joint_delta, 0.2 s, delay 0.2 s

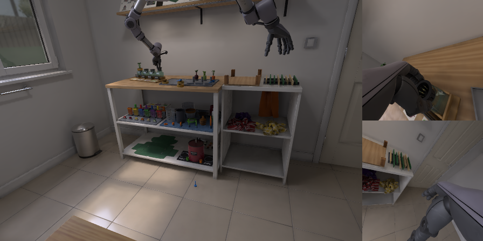R joints -42 67 107 27 -23 42, 354 -517 1130, 0 0 -100, 100 0 0, 96, tips 15 -12 123, 26 105 124, 5 106 125, -16 106 122, -40 102 103. L joints -39 38 81 -11 -45 112, 152 623 980, 1 0 -100, -18 -98 0, 34, tips 15 -20 124, 23 -71 125, 5 -66 125, -12 -43 56, -28 -40 50. Torso joints 783. Base. Camera -536 -1229 1206, 40 84 -37, 89 -45 -6

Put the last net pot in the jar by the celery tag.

R499501500499501502500 L500499499501501500506t500501500i500497500m500495501r500500500l500500500
